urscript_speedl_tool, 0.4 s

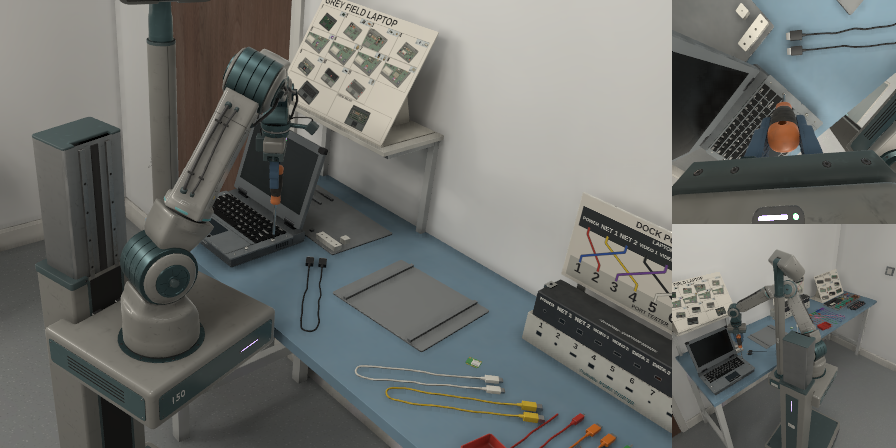R -83 808 1663, 3 100 0, -3 0 -100, 31. Base. Camera 1013, 4 48 87, 100 -8 0

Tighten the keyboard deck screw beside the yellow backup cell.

speedl(in_tool([-0.001, -0.010, 0.011, -0.06, 0.01, 1.22]), a=5)
rq_move(205)
set_base([0.000, 0.000, 0.000])
